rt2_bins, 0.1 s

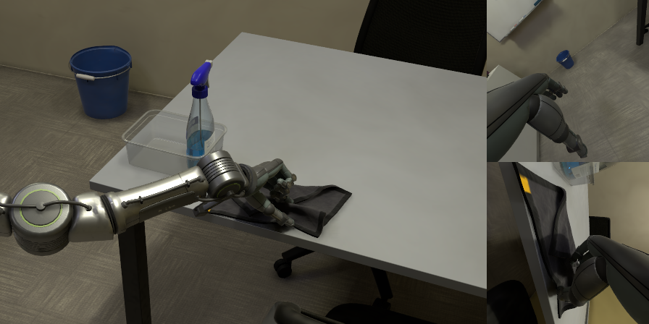R 595 -1005 767, 22 -66 -72, 96 29 2, 32, tips 17 22 147, 17 93 149, 8 52 84, -12 48 75, -26 47 68. L 729 265 759, 0 0 -100, -100 0 0, 114, tips 18 13 147, 25 -124 148, 5 -124 149, -15 -125 145, -33 -123 122. Camera -574 -1288 1694, 79 26 -56, 33 -94 2

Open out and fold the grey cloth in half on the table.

0 126 127 134 128 128 128 184 128 128 128 128 128 128 128 128 128 128 128 128 128 128 128 128 128 128 128 128 128 0 128 128 128 128 128 128 128 128 128 128 128 128 128 128 128
